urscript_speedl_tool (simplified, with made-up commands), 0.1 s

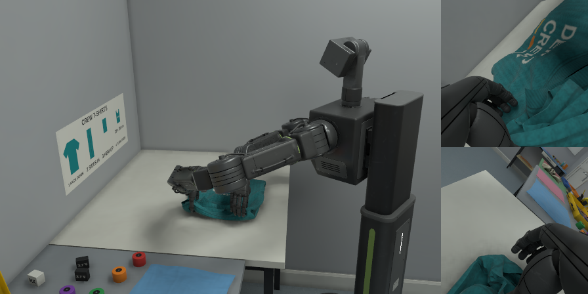R 65 737 1368, -1 100 -4, -24 -4 -97, 61, tips 13 2 105, 18 76 105, 3 76 105, -11 76 102, -23 78 91. L -118 739 1432, 3 98 17, -15 17 -97, 60, tips 13 -3 104, 18 -76 105, 3 -76 105, -11 -76 102, -23 -77 91. Base. Camera 775, -1 34 94, 100 3 0

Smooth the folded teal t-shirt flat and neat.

right: speedl(in_tool([-0.003, 0.009, 0.003, -0.18, 0.03, 0.00]), a=5)
right: rq_move(63)
right: set_thumb([0.000, 0.000, 0.000])
right: set_index([0.000, 0.000, 0.000])
right: set_middle([0.000, 0.000, 0.000])
right: set_ring([0.000, 0.000, 0.000])
right: set_little([0.000, 0.000, 0.000])
left: speedl(in_tool([-0.011, 0.010, -0.006, -0.17, 0.00, 0.00]), a=5)
left: rq_move(64)
left: set_thumb([0.000, 0.000, 0.000])
left: set_index([0.000, 0.000, 0.000])
left: set_middle([0.000, 0.000, 0.000])
left: set_ring([0.000, 0.000, 0.000])
left: set_little([0.000, 0.000, 0.000])
set_base([0.000, 0.000, 0.00])
